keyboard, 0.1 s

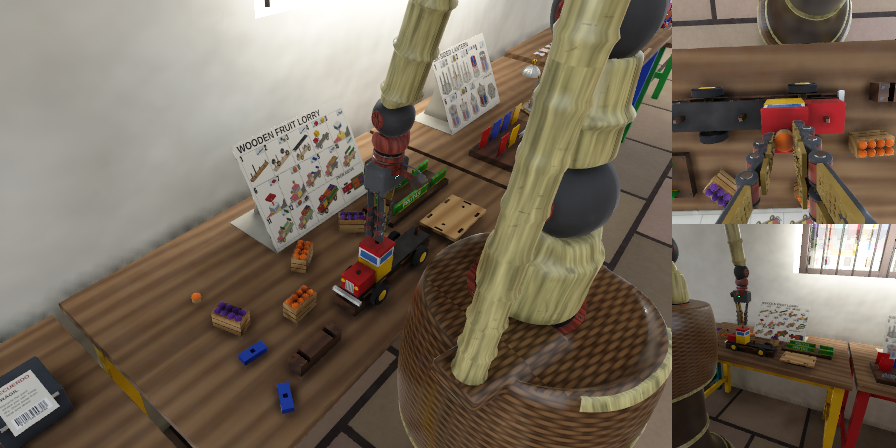R 127 685 861, 0 100 1, -64 1 -77, 19. Base. Camera 871, 3 62 79, 100 -4 0

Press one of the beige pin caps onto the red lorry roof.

> f3 x11
